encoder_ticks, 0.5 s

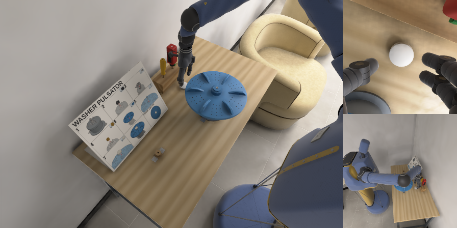R joints 116 32 -126 102 -64 17 -131, 783 -201 81, 0 0 -100, 31 -95 -1, 64, tips 0 -44 177, 15 42 178, -15 43 178. Torso joints 605. Base. Camera 334 503 940, 34 -45 -82, -80 -60 0
3368,2411,609,3212,1320,2240,561,64,0,-44,177,15,42,178,-15,43,178,605,0,0,2048

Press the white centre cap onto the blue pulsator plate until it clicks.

3363,2413,609,3214,1324,2230,563,64,0,-45,177,15,43,178,-15,42,179,605,0,0,2048
